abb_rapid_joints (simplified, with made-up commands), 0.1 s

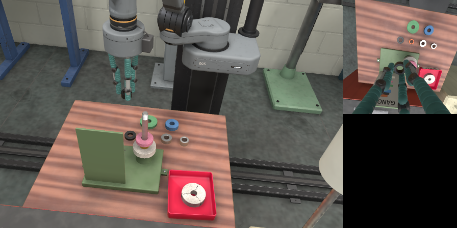R joints 67 -49 22 81 -27 92 -96, 479 -255 972, 0 1 -100, -78 63 0, 28. Torso joints 654. Base. Camera 1136 -118 1499, -74 0 -67, -7 99 8
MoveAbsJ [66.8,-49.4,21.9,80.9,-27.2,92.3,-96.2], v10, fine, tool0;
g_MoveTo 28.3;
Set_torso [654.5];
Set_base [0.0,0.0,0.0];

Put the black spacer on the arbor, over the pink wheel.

MoveAbsJ [60.7,-47.9,23.3,75.9,-29.3,97.3,-93.5], v300, fine, tool0;
g_MoveTo 22.5;
